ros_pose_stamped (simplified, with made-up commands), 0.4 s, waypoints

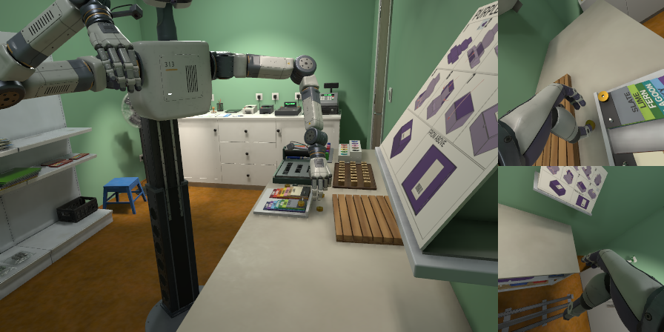R 456 -326 524, 0 0 -100, 100 0 0, 96, tips 15 -12 123, 21 106 124, 4 106 125, -13 107 122, -28 104 102. L 478 324 72, -1 0 -100, -75 66 0, 40, tips 15 -19 124, 24 -74 125, 6 -75 125, -10 -40 66, -21 -39 59. Base. Camera 1233 -605 559, -74 60 -29, 64 77 -5
right_pose: {position: {x: 0.4564, y: -0.3260, z: 0.5239}, orientation: {x: 0.707, y: 0.707, z: 0.000, w: 0.000}}
right_gripper: {position: 0.0960}
right_thumb: {thumb_x: 0.0150, thumb_y: -0.0120, thumb_z: 0.1231}
right_index: {index_x: 0.0211, index_y: 0.1056, index_z: 0.1242}
right_middle: {middle_x: 0.0040, middle_y: 0.1063, middle_z: 0.1253}
right_ring: {ring_x: -0.0125, ring_y: 0.1067, ring_z: 0.1216}
right_little: {little_x: -0.0281, little_y: 0.1044, little_z: 0.1022}
left_pose: {position: {x: 0.4785, y: 0.3244, z: 0.0717}, orientation: {x: 0.414, y: -0.910, z: 0.000, w: 0.003}}
left_gripper: {position: 0.0397}
left_thumb: {thumb_x: 0.0151, thumb_y: -0.0195, thumb_z: 0.1243}
left_index: {index_x: 0.0237, index_y: -0.0738, index_z: 0.1252}
left_middle: {middle_x: 0.0061, middle_y: -0.0745, middle_z: 0.1248}
left_ring: {ring_x: -0.0096, ring_y: -0.0405, ring_z: 0.0663}
left_little: {little_x: -0.0215, little_y: -0.0391, little_z: 0.0592}
base: {forward: 0.0000, left: 0.0000, turn_left: 0.000}

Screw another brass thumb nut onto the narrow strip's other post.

right_pose: {position: {x: 0.4564, y: -0.3257, z: 0.5240}, orientation: {x: 0.707, y: 0.707, z: 0.000, w: 0.000}}
left_pose: {position: {x: 0.4841, y: 0.3387, z: 0.0597}, orientation: {x: 0.532, y: -0.847, z: -0.001, w: 0.001}}
left_thumb: {thumb_x: 0.0154, thumb_y: -0.0190, thumb_z: 0.1243}
left_index: {index_x: 0.0236, index_y: -0.0743, index_z: 0.1254}
left_middle: {middle_x: 0.0060, middle_y: -0.0746, middle_z: 0.1248}
left_ring: {ring_x: -0.0096, ring_y: -0.0405, ring_z: 0.0664}
left_little: {little_x: -0.0210, little_y: -0.0388, little_z: 0.0584}
base: {forward: 0.0001, left: -0.0001, turn_left: 0.000}
